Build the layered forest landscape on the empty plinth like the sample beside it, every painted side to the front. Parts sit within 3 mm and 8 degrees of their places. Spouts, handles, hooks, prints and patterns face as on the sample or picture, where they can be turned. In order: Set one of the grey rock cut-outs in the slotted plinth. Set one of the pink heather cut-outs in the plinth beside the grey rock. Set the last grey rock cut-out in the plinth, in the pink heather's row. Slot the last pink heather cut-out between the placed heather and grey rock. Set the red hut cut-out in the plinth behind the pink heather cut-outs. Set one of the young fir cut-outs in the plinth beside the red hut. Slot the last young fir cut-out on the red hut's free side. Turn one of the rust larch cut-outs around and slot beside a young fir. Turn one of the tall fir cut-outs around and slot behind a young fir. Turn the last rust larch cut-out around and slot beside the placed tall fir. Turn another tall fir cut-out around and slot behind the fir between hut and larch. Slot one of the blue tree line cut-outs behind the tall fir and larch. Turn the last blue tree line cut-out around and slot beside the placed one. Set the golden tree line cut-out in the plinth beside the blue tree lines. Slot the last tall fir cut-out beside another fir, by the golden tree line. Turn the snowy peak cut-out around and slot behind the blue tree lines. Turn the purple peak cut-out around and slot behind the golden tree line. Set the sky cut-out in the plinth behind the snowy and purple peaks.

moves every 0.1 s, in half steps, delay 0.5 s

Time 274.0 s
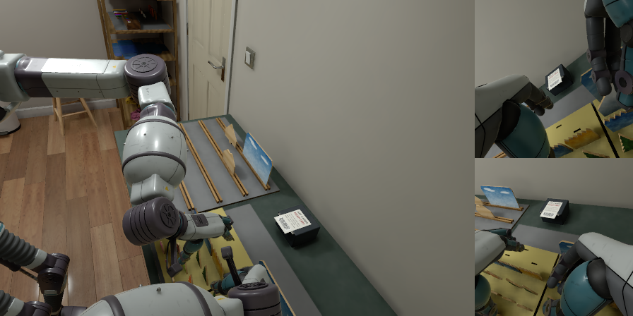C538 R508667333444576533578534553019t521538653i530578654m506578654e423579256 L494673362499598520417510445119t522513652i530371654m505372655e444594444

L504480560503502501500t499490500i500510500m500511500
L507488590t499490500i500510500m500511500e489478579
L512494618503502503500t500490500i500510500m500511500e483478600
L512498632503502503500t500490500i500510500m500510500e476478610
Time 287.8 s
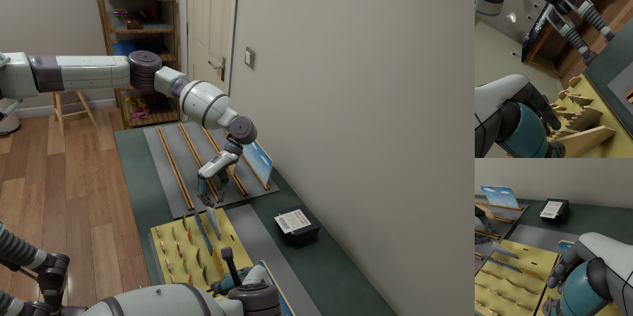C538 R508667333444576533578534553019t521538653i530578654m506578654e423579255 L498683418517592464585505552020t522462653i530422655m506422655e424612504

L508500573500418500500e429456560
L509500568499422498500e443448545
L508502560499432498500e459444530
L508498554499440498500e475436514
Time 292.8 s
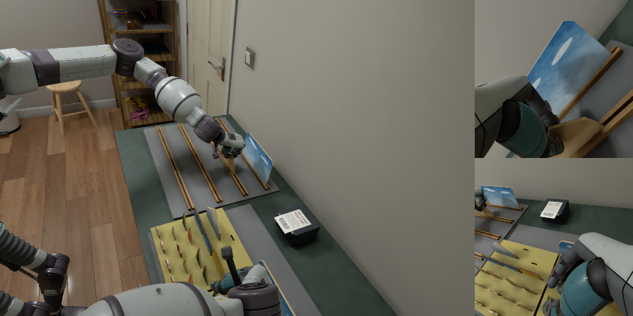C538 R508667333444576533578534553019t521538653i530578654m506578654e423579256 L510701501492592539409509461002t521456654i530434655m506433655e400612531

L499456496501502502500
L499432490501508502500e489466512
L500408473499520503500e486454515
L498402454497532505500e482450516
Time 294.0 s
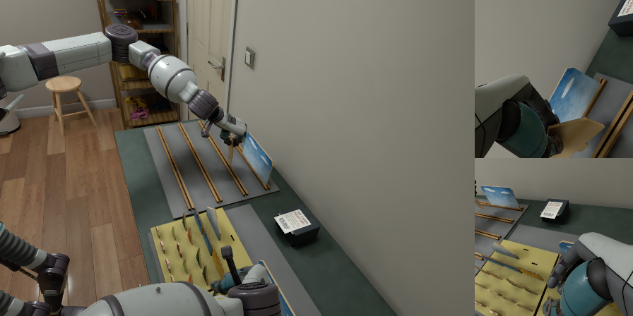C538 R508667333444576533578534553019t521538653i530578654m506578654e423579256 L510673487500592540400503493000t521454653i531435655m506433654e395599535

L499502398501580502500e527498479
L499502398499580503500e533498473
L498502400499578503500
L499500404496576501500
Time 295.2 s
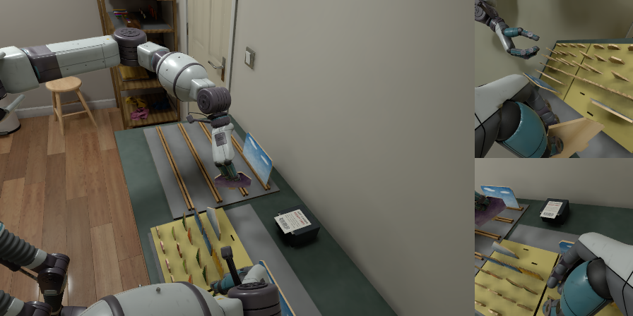C538 R508667333444576533578534553019t521538653i530578654m506578654e423579256 L510664425539592505498496600000t521454653i531435655m506433654e409600523

L507584414496570508500e567552339
L507594429496554508500e548548351
L503598455500536506500e526546387
L499590477501518502500e514540431
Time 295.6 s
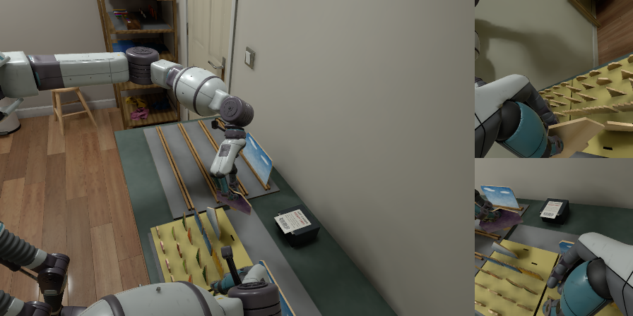C538 R508667333444576533578534553019t521538653i530578654m506578654e423579256 L511664404533592478554501584000t521454653i531435655m506433654e424610505

L501566496502506499500
L501540502
L498518501
hold
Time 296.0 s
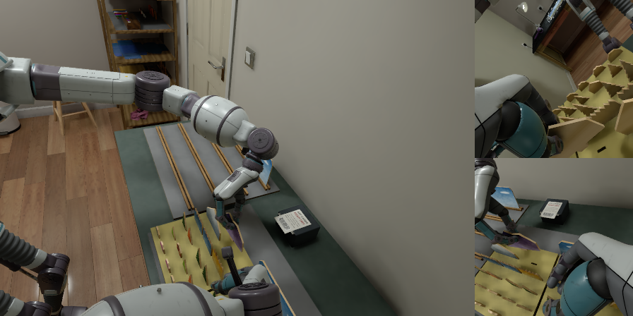C538 R508667333444576533578534553019t521538653i530578654m506578654e423579256 L512678386513591461587508548000t521454653i531435655m506433654e437620474

hold
hold
hold
L500506500503498501500
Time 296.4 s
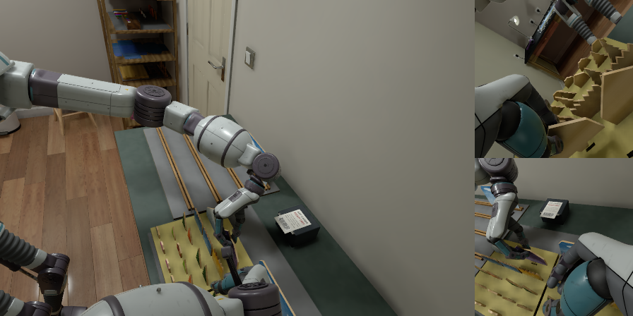C538 R508667333444576533578534553019t521538653i530578654m506578654e423579256 L511692383508591460591509541000t521454653i531435655m506433654e439626464

L500510500503496501500
L500512500501496502500
L500510500
L500512500
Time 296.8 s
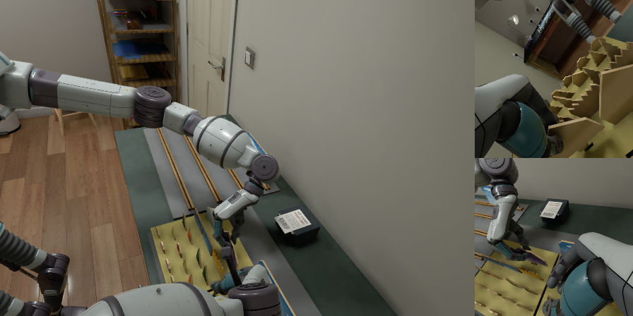C538 R508667333444576533578534553019t521538653i530578654m506578654e423579256 L511693383509592461591509541000t521454653i531435655m506433654e438627465

L498514501
L498516501
L500518500
hold
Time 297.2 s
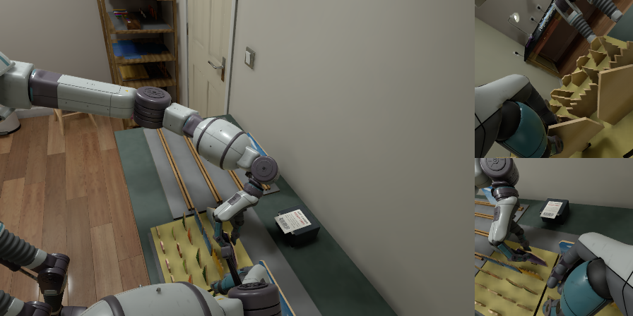C538 R508667333444576533577534553019t521538653i530578654m506578654e423579256 L511694383509592462590509543000t521454653i531435655m506433654e438627464

L500506500
hold
hold
hold
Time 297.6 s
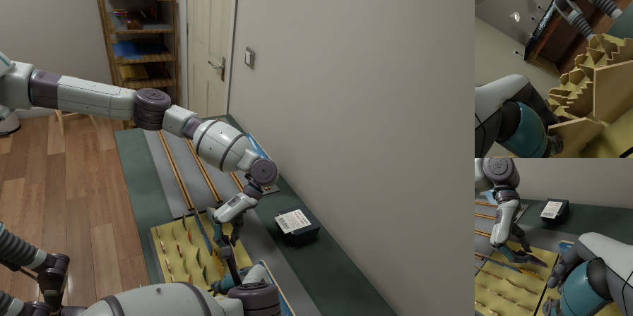C538 R508667333444576533578534553019t521538653i530578654m506578654e423579256 L511697383509592462590510543000t521454653i531435655m506433654e438629464

Lt501492498i499505498m500502499
Lt501500500i500501500m500501500
Lt500501500i500499500m500499500
hold
Lt500500499i500499500m500499500
Lt500501500i500499500m500498500
Lt500505500i500494500m500494500
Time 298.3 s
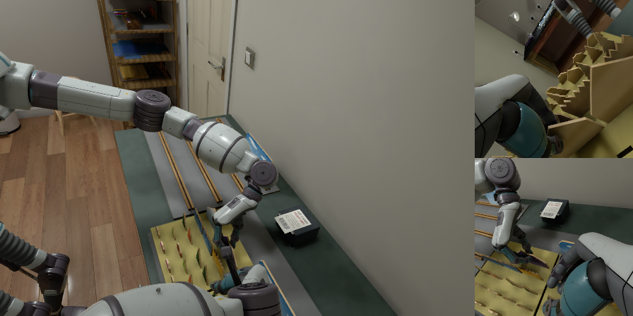C538 R508667333444576533578534553019t521538653i530578654m506578654e423579256 L511698383509592462590510543001t521455653i530434655m506433654e438630463

Lt500509500i500488500m500491500
Lt500506500i500490500
Lt500502500
hold
hold
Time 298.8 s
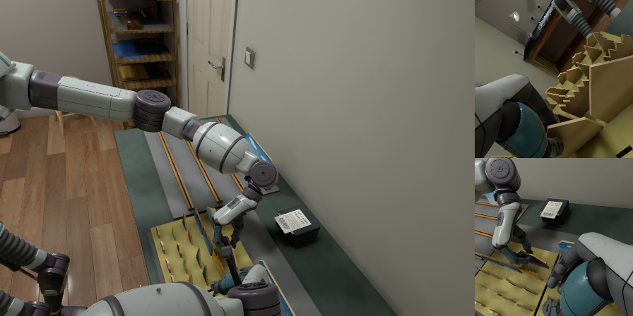C538 R508667333444576533577534553019t521538653i530578654m506578654e423579256 L511699383509592462590510543004t521457653i530433655m506431654e438630463

L500496500i499500500
L500490500
L501472502
L501448502500498500500e503470518
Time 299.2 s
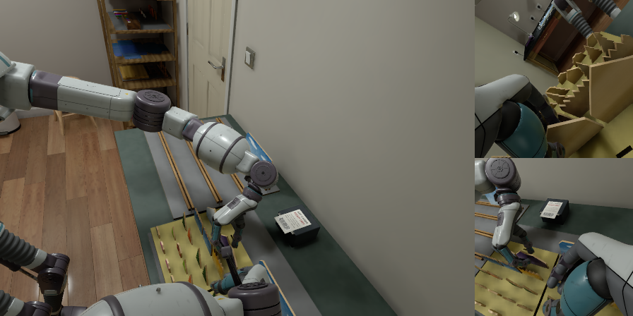C538 R508667333444576533578534553019t521538653i530578654m506578654e423579256 L511699383509592462590510543021t521464653i530422655m506422654e438630463

L503424510500490500500e501458537
L504410526503480501500e493454559
L509412550503464501500e481460588
L514422571503448501500e466464613
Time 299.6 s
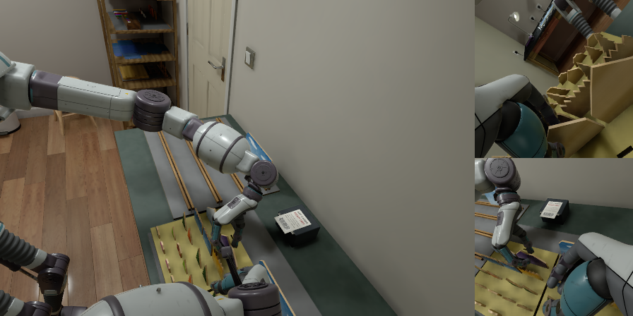C538 R508667333444576533578534553019t521538653i530578654m506578654e423579256 L511698383509592462590510543021t521463653i530421655m506422654e438630464

L517448589501436504500e452474628
L520470598501426504500e442480629
L523490602501422504500e437486620
L523496602499422504500e434482611
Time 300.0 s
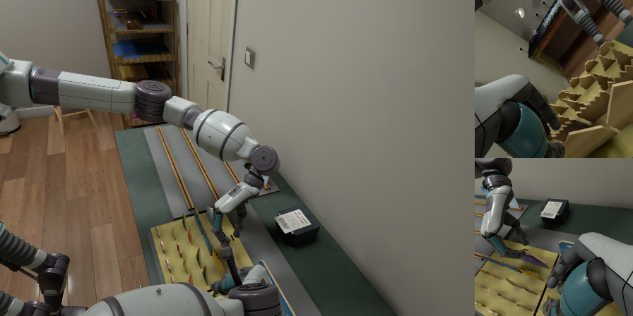C538 R508667333444576533577534553019t521538653i530578654m506578654e423579255 L512684385511592463587509549021t521463653i529421655m506422654e438622471

L523502602499422504500e436476597
L526502603499420504500e437468587
L526500603499420504500e442460575
L526500603499422504500e448452562
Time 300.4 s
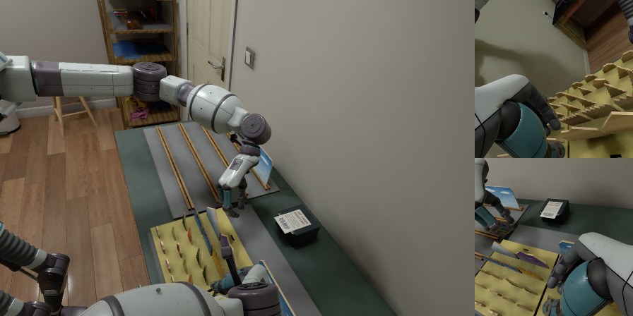C538 R508667333444576533577535553019t521538653i530578654m506578654e423579255 L516673401523594473559509581021t521463653i529421655m506422654e429616494

L525502599499424504500e455446550
L527500594499426503500e463440537
L526500590499430503500e474438523
L525502587499434503500
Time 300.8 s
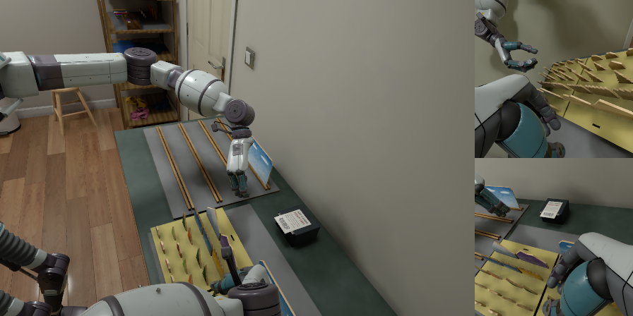C538 R508667333444576533578534553019t521538653i530578654m506578654e423579255 L521672422530595489507509599021t521463653i529421655m506422654e417611514

L526500588499434503500e483474514
L527504592497430503500e481518519
L529504600496424501500e488530514
L531502608498420501500
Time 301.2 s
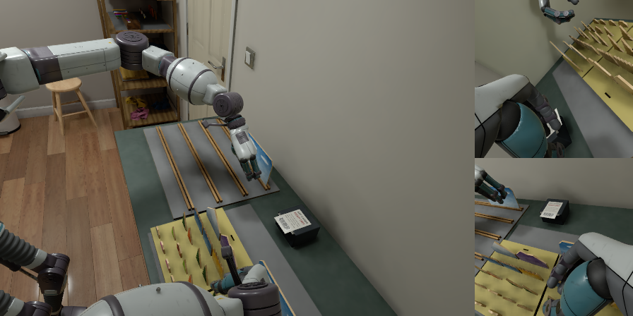C538 R508667333444576533578534553019t521538653i530578654m506578654e423579255 L526672443528596505455509589021t521463653i529421655m506422654e408600524

L531500608498420501500
L530500604498420501500
L530502604497422499500e521502481
L528502596499428498500
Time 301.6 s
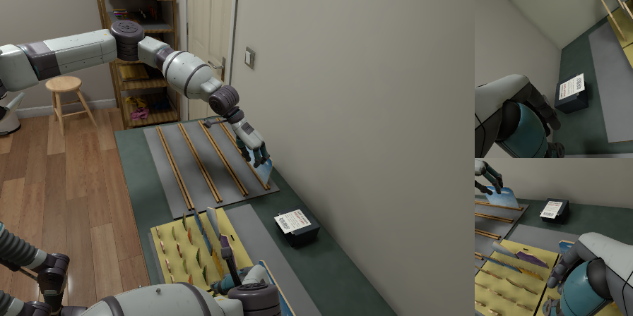C538 R508667333444576533577534553019t521538653i530578654m506578654e423579256 L530672461521597514420509559021t521463653i529421655m506422654e404595528

L524504585500438500500
L517514560500454500500
L511522541502470499500
L504522520502484499500
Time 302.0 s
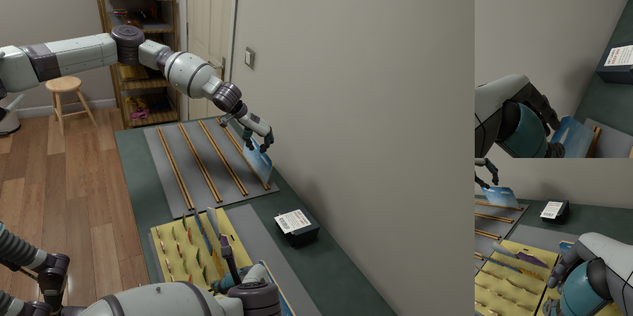C538 R508667333444576533578534553019t521538653i530578654m506578654e423579256 L536672482510598519401508508021t521463653i529421655m506422654e404598528

L502514508
L501506502
L500504500
hold
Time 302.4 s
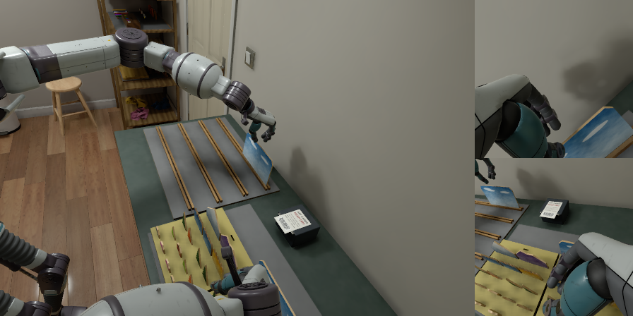C538 R508667333444576533578534553019t521538653i530578654m506578654e423579256 L540673499502598519406508466021t521463653i529421655m506422654e409599523

hold
hold
L503520501
L504540505e506512494
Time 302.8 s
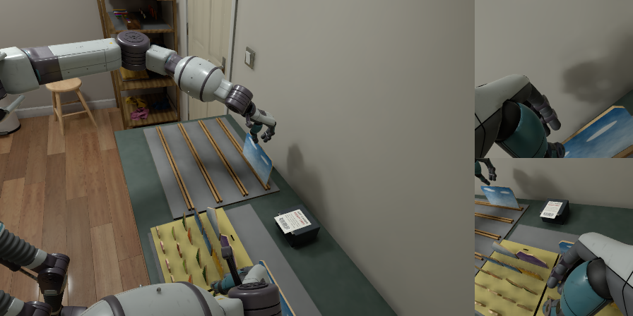C538 R508667333444576533578534553019t521538653i530578654m506578654e423579256 L541676501501598519409509459021t521463653i529421655m506422654e410601522

L504560505e510520491
L503558503
L499550498
L499532498
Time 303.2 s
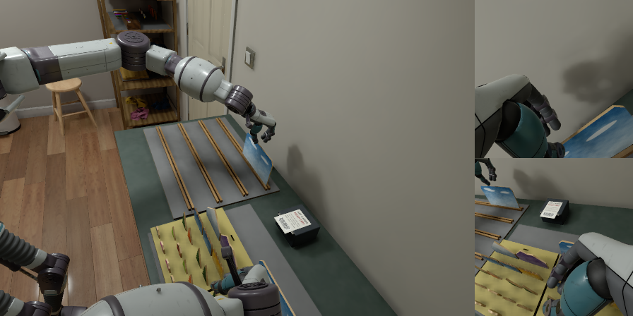C538 R508667333444576533578534553019t521538653i530578654m506578654e423579256 L541676501501598520409509459021t521463653i529421655m506422654e410601522

L500516500
hold
hold
hold
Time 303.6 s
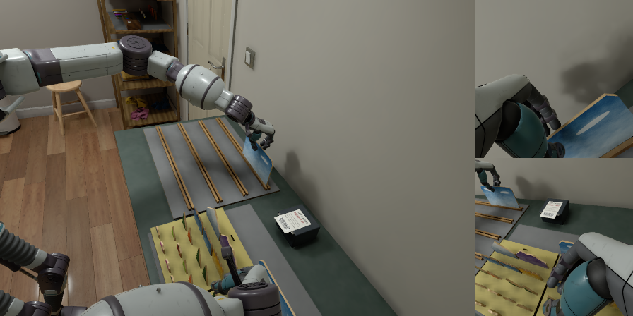C538 R508667333444576533578534553019t521538653i530578654m506578654e423579255 L542687502500598520409508459021t521463653i529421655m506422654e412605520

Lt500498501i500504500m500503500
Lt500496501i500506500m500505500
Lt500496500i500506500m500505500
Lt500494500i500506500m500505500
Lt500494500i500506500m500505500
Lt500495500i500506500m500505500
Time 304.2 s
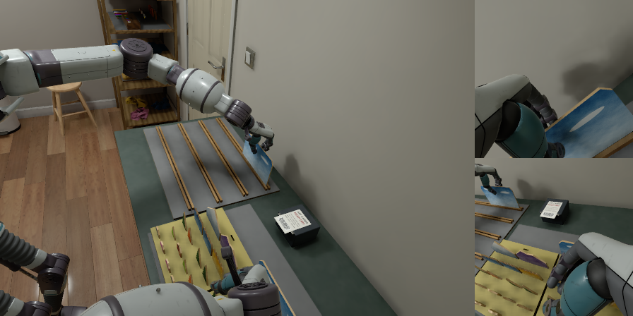C538 R508667333444576533578534553019t521538653i530578654m506578654e423579255 L542690502501598520409509459021t521463653i529421655m506422654e412607520

Lt500494500i500506500m500505500
Lt500498499i500502499m500501499
Lt501492497i500505497m500501498
Lt502486495i500509496m500503498
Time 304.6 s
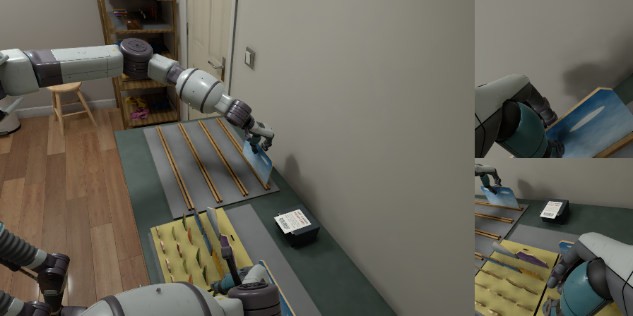C538 R508667333444576533578534553019t521538653i530578654m506578654e423579255 L542690502501598520409509459010t521458653i529428655m506428655e412607520

Lt502482494i500511496m500505498
Lt502484495
L500494500i499511496
L500490500
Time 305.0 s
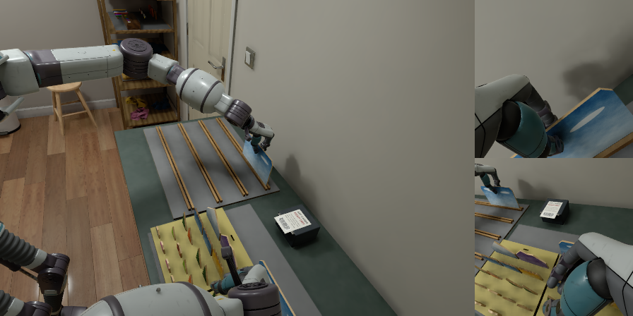C538 R508667333444576533578534553019t521538653i530578654m506578654e423579255 L542690502501598520409509459002t521455654i530433656m506432655e412607520

L499474498
L498454494
L495434483e497468505
L490430461e500460500
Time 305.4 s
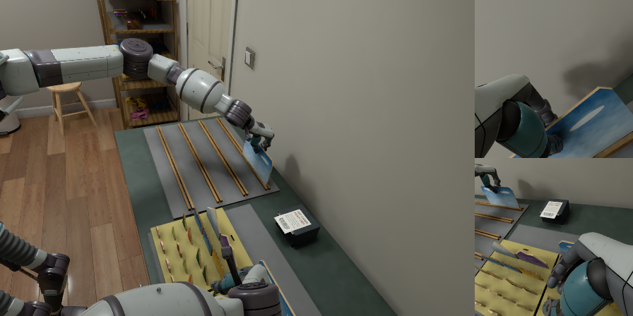C538 R508667333444576533577534553019t521538653i530578654m506578654e423579255 L542691502501598520409509459000t521453653i530433655m506432654e412607520

L483442432502498499500e505466494
L476464403e512476486
L470488384502500499500e519490479
L469494374501500497500e525492471
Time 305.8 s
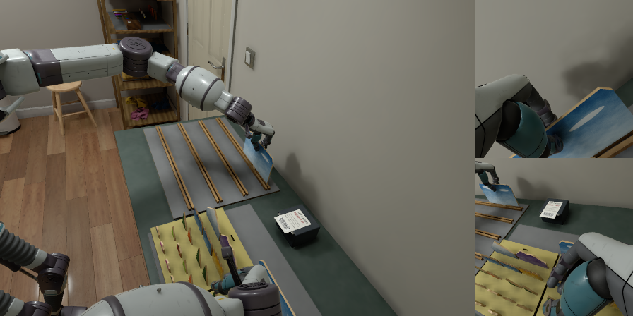C538 R508667333444576533577535553019t521538653i530578654m506578654e423579255 L542686502501598520409509459000t521453653i529433655m506432654e411606521

L467500368e532496463
L466500364e538498455
L466500366502498499500e539500450
L466498366e540498446
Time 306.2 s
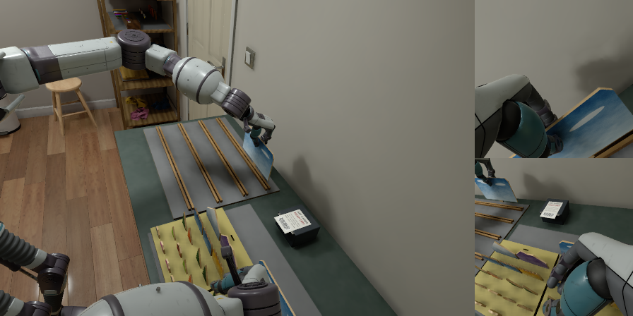C538 R508667333444576533577535553019t521538653i530578654m506578654e423579256 L538674490502598520410510459000t521453653i529433655m506432654e412599520

L464500365501500497500e540498441
L465502366e542500434
L466500366e546502425
L466500366500498500500e546504419
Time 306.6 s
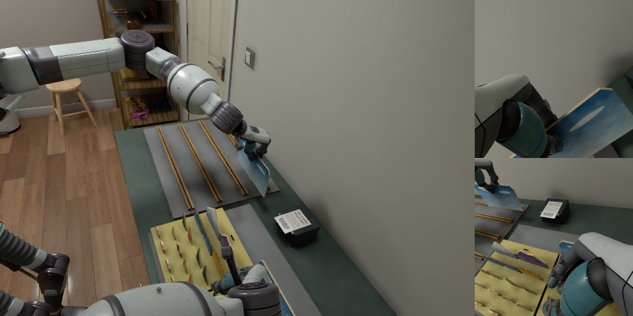C538 R508667333444576533577535553019t521538653i530578654m506578654e423579256 L532674464503598521410512459000t521453653i529433655m506432654e418598513

L468500372501498497500e541504418
L472498383e536504422
L475504405e528506435
L482516434e520512450
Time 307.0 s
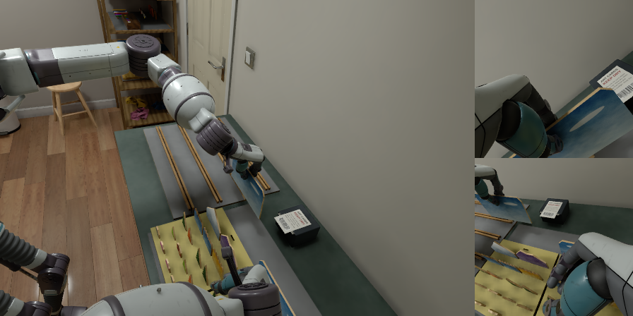C538 R508667333444576533577535553019t521538653i530578654m506578654e423579256 L525674436505597522410514458000t521453653i529433655m506432654e426598502

L491524463
L497536484
L498540494
L500528500
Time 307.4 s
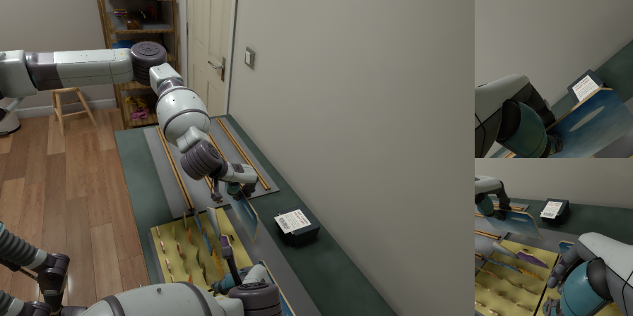C538 R508667333444576533577534553019t521538653i530578654m506578654e423579256 L518673411506597522411516457000t521453653i529433655m506432654e434599486

L500512500
hold
hold
hold
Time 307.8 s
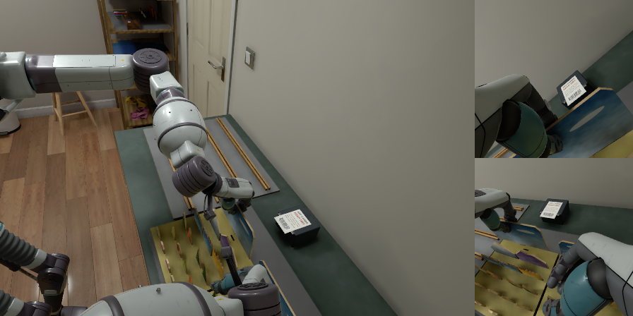C538 R508667333444576533577534553019t521538653i530578654m506578654e423579256 L516678401506597522411515457000t521453653i529433655m506432654e437602478

hold
L503506501
L503510501499500503500
L501512502
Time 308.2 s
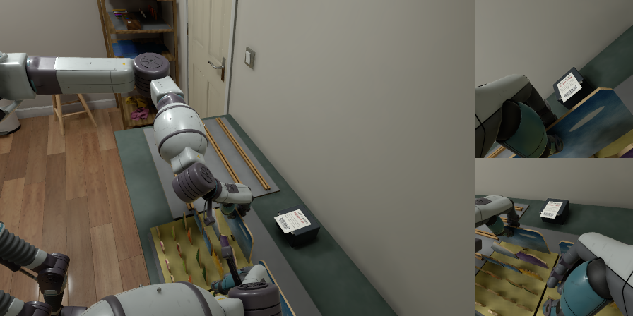C538 R508667333444576533578534553019t521538653i530578654m506578654e423579256 L516682401506597522411515458000t521453653i529433655m506432654e437605478

L501510502
L500512500
L500512500e501500497
L500514500
L500516500
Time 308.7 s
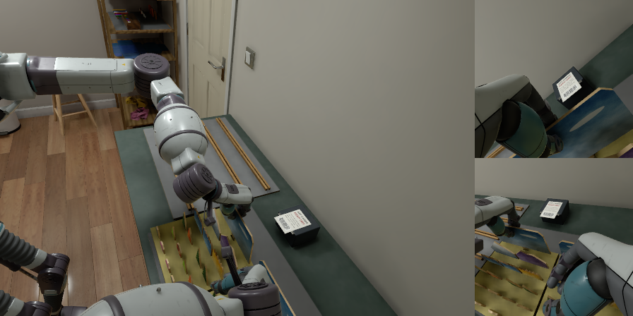C538 R508667333444576533578534553019t521538653i530578654m506578654e423579256 L516683401505597522411515458000t521453653i529433655m506432654e437605478

hold
L500504500
hold
hold
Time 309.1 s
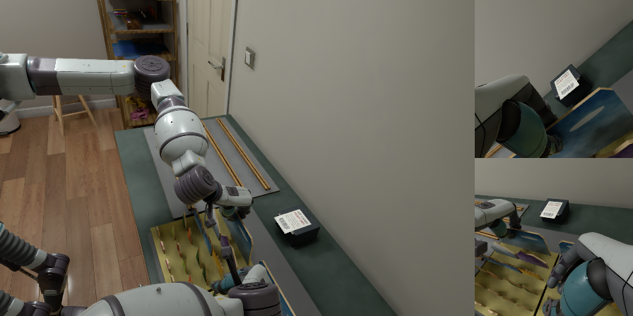C538 R508667333444576533578534553019t521538653i530578654m506578654e423579256 L516686401505598522411514457000t521453653i529433655m506432654e437606478

Lt501488496i500509496m500504498
Lt500496499i500503499m500501500
Lt500501500i500499500m500499500
hold
Lt500501500i500499500m500499500
